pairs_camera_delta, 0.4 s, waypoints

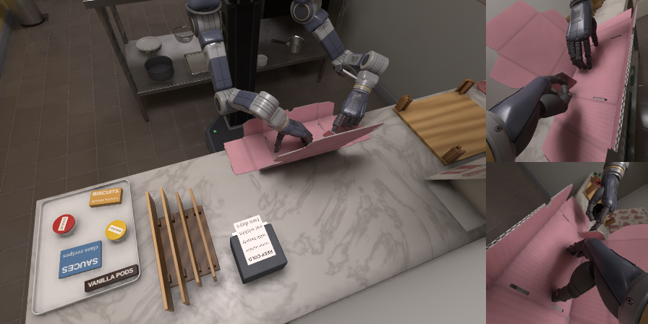R 174 -60 924, 5 69 73, 94 -27 19, 96, tips 14 -10 123, 21 103 125, 3 102 125, -12 102 122, -28 102 104. L 357 -130 949, -11 69 72, 47 -60 65, 0, tips 33 -78 95, 29 -109 121, 5 -40 64, -10 -37 59, -22 -38 55. Base. Camera 1567, 3 -55 -83

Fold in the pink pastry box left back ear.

R: position x=-2 y=+9 z=+13 rotation rx=+0.5 ry=-0.9 rz=+0.6 grip=-15 thumb thumb_x=+4 thumb_y=+5 thumb_z=+1 index index_x=-1 index_y=-6 index_z=+2 middle middle_x=+3 middle_y=-2 middle_z=+2 ring ring_x=+0 ring_y=+0 ring_z=+0 little little_x=+0 little_y=+0 little_z=+1 | L: position x=-43 y=+28 z=+6 rotation rx=+0.1 ry=-9.1 rz=-13.2 thumb thumb_x=+0 thumb_y=+0 thumb_z=+0 index index_x=+1 index_y=-2 index_z=-1 middle middle_x=+0 middle_y=+0 middle_z=+0 ring ring_x=+0 ring_y=+0 ring_z=+0 little little_x=+0 little_y=+0 little_z=+0 | base forward=+0 left=+0 turn_left=+0.0
